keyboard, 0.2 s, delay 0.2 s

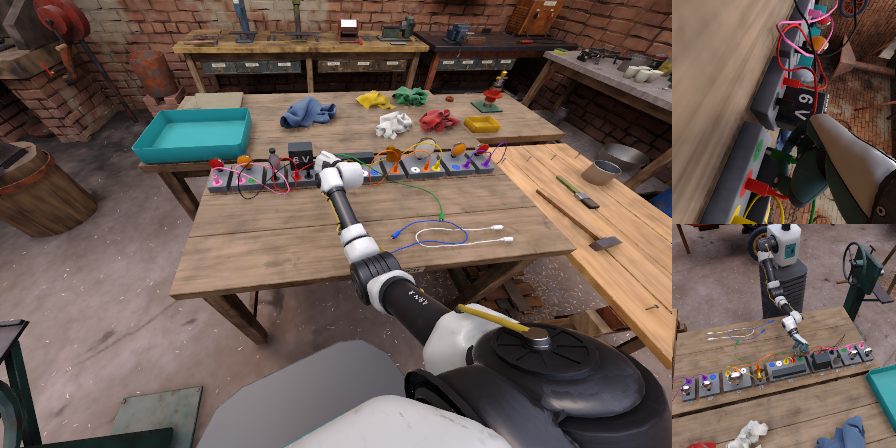R -5 523 709, 24 49 84, -96 -3 29, 2, tips 18 34 106, 18 57 108, 6 45 62, -10 43 56, -22 42 51. Base. Camera 1390, 2 78 63, 100 -3 0

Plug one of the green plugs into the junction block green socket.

> d1 f3 w1 k1 l1 x2
